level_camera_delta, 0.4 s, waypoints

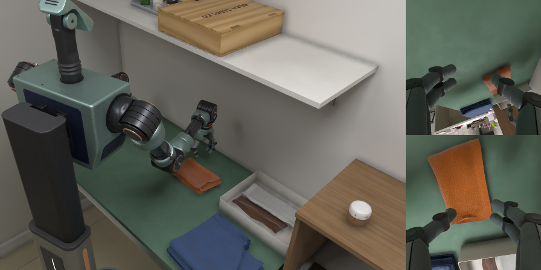R 44 1094 1403, -3 100 3, 81 1 58, 50, tips 0 -34 145, 12 33 147, -12 33 146. L -278 1092 1607, 39 86 -34, 90 -28 34, 51, tips 0 34 145, 12 -33 147, -12 -34 147. Base. Camera 1243, 2 58 81, 100 -4 0

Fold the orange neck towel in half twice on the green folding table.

R516514475483552511499t500500500i500500500m500501500 L500500500500500500501t500500500i500500500m500500500 B500500500
